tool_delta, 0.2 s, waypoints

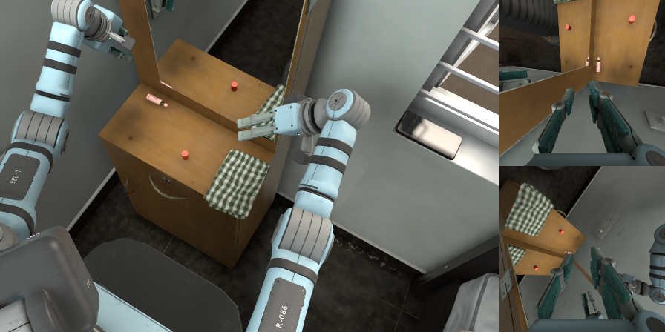R 53 876 482, -68 70 19, -73 -63 -27, 30. L -243 922 721, 20 91 37, -43 42 -80, 26. Camera 1226, 5 91 41, 100 -5 0

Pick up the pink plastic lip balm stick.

R507485517500500500500 L500510521500500500500
